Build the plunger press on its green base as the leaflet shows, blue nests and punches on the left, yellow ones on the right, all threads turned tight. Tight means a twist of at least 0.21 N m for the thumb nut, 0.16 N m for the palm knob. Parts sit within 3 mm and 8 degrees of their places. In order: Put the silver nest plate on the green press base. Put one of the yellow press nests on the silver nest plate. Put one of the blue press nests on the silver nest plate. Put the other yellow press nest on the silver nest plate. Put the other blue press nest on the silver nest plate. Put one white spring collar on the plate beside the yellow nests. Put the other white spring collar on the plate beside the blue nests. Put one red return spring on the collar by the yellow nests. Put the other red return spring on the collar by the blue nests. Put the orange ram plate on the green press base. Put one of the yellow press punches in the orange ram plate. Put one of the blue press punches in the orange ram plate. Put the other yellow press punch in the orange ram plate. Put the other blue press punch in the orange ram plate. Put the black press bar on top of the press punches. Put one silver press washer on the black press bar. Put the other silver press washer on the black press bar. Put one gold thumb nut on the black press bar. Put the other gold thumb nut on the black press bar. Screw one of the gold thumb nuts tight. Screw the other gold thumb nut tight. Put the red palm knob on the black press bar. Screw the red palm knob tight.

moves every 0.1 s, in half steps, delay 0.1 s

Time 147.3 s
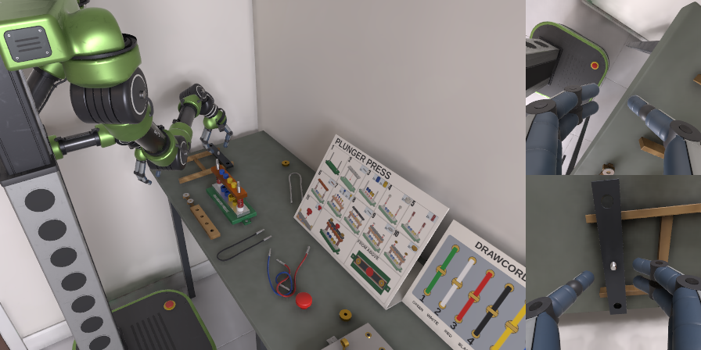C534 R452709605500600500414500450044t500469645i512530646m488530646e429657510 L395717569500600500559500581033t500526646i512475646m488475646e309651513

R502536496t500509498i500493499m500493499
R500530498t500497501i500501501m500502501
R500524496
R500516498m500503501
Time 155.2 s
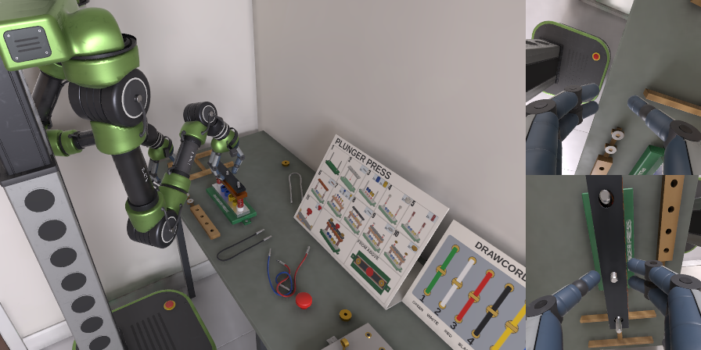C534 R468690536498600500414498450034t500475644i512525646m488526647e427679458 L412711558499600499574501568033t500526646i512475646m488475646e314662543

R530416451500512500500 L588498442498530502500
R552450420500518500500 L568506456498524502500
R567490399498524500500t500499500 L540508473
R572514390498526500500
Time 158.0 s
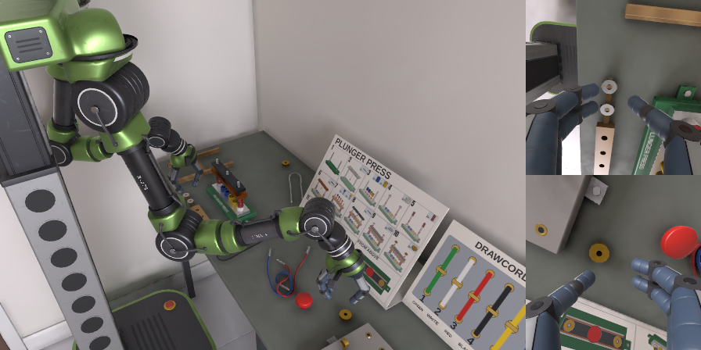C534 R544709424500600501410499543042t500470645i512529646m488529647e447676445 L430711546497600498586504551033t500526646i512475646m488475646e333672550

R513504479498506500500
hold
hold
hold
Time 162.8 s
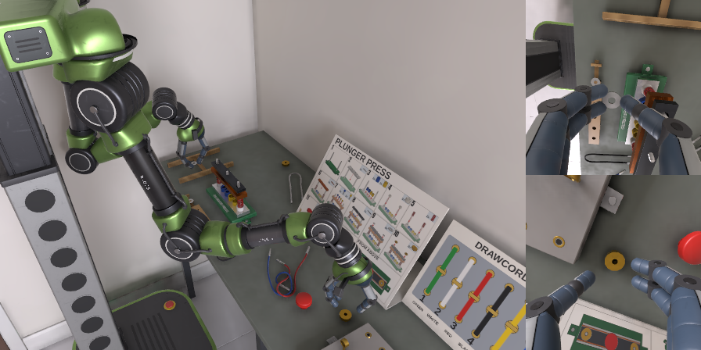C534 R547711419500600500412500547042t500470645i512529646m488529647e450675444 L441687549498600498586503550014t500517645i512485647m488485647e352678546

L592448519i500502499
L573460515
L543476509
L519488506
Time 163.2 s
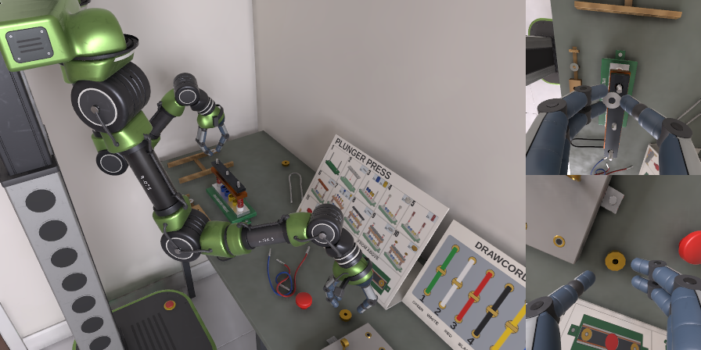C534 R548711419500600500412500547042t500470645i512529646m488529647e450675444 L457679552497600498586504550014t500517645i512485647m488485647e376679545

R498498502 L504496502
hold
hold
hold
L496520502498500500500
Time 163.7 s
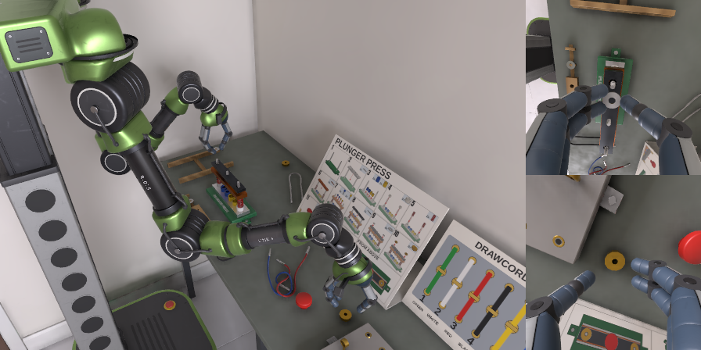C534 R547711419500600500412500547042t500470645i512529646m488529647e450675444 L458678553497600498586503550014t500517645i512485647m488485647e380678545

L496538502496500500500
L496548502
L496544502496500500500
L496532500
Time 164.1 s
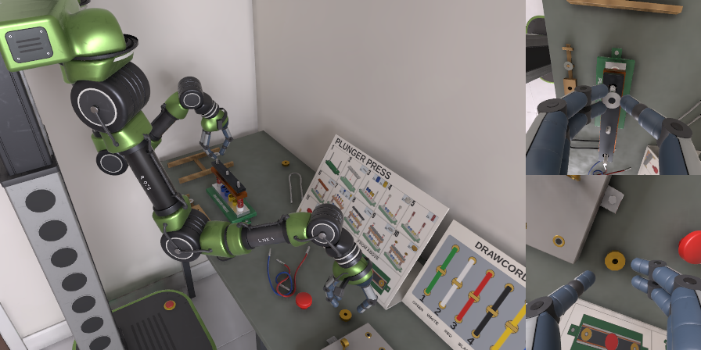C534 R547711419500600500412500547042t500470645i512529646m488529647e450675444 L458684553497600497586504550014t500517645i512485647m488485647e376679545

L496524502
L498518500
L498518502
hold
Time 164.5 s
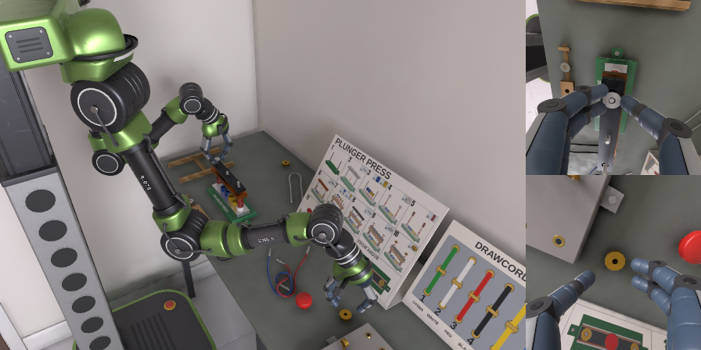C534 R547711419500600500412500547042t500470645i512529646m488529647e450675444 L458688553497600496586505550014t500517645i512485647m488485647e373679545

hold
hold
L498500500
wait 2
Lt500499500i500501500
Lt500501500i500501500m500501500
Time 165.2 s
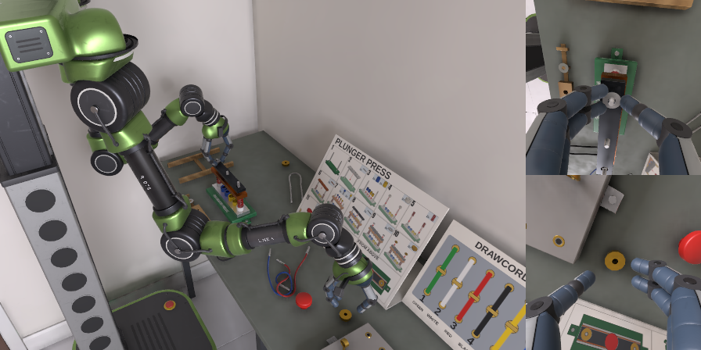C534 R547711419500600500412500547042t500470645i512529646m488529647e450675444 L458690553497600496586505550014t500517645i512485647m488485647e372679545

Lt500502500i500498500m500498500
Lt500503500i500497500m500497500
Lt500504500i500496500m500495500
Lt500507500i500492500m500491500
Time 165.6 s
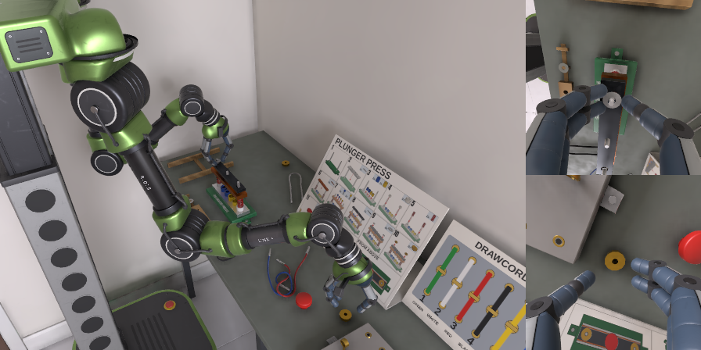C534 R547711419500600500412500547042t500470645i512529646m488529647e450675444 L458689553497600496586505550018t500519645i512484647m488484647e372679545

Li500493500
Lt500504500
Li500497500
hold
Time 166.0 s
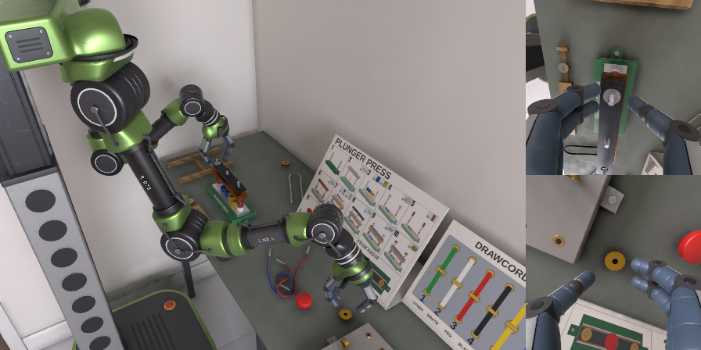C534 R547711419500600500412500547042t500470645i512529646m488529647e450675444 L458689553497600496586505550032t500525646i512476647m488476647e372679545

hold
hold
L496488502
L496466502
L487444494
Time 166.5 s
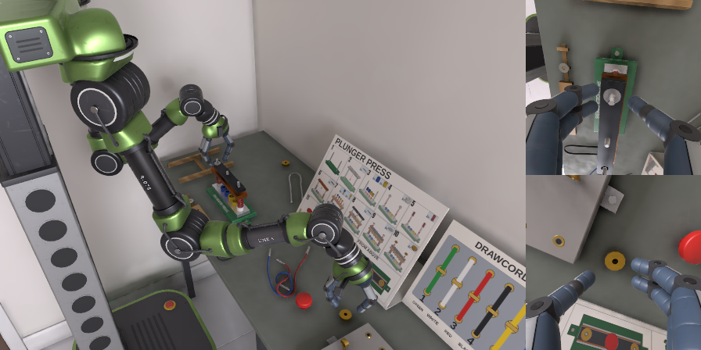C534 R547711419500600500412500547042t500470645i512529646m488529647e450675444 L458689553497600496586505550033t500526646i512475647m488475647e372679545

L472430482
L446446467
L419480452502500500500
L406524444
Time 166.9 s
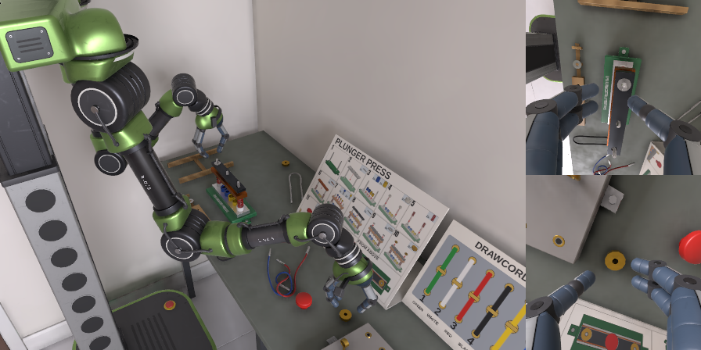C534 R548711419500600500412500547042t500470645i512529646m488529647e450675444 L453679549498600496586504550034t500526646i512475647m488475647e375679545

L406556444504500500500
L421578454
L440590466
L460598479
